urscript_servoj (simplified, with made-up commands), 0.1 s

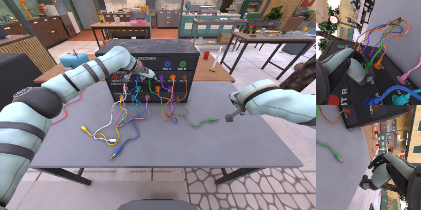R joints 65 83 -45 134 88 -122 91, 476 -334 197, 6 -53 -85, 100 3 5, 14, tips 15 21 90, 15 58 92, 5 37 62. L joints 91 41 -61 66 117 -63 -41, 671 42 195, 43 -4 -90, -1 100 -5, 2, tips 15 -28 90, 15 -48 92, 5 -38 53. Torso joints 198. Base. Head 0 35. Camera 177 -1 520, 70 0 -71, 0 -100 0
right: servoj([1.1431, 1.4544, -0.7850, 2.3338, 1.5381, -2.1242, 1.5873])
right: rq_move(212)
right: set_thumb([0.015, 0.021, 0.090])
right: set_index([0.015, 0.058, 0.092])
right: set_middle([0.005, 0.037, 0.062])
left: servoj([1.5887, 0.7092, -1.0600, 1.1550, 2.0405, -1.1078, -0.7168])
left: rq_move(248)
left: set_thumb([0.015, -0.028, 0.090])
left: set_index([0.015, -0.048, 0.092])
left: set_middle([0.005, -0.038, 0.053])
set_torso([0.198])
set_base([0.000, 0.000, 0.0000])
set_head([0.0000, 0.6092])

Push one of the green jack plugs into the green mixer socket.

right: rq_move(211)
right: set_thumb([0.014, 0.021, 0.090])
right: set_index([0.015, 0.059, 0.091])
left: servoj([1.5921, 0.7022, -1.0552, 1.1330, 2.0483, -1.1156, -0.7301])
left: rq_move(255)
left: set_thumb([0.017, -0.046, 0.079])
left: set_index([0.019, -0.030, 0.079])
left: set_middle([0.005, -0.037, 0.053])
set_base([0.000, 0.000, -0.0001])
set_head([-0.0021, 0.6084])
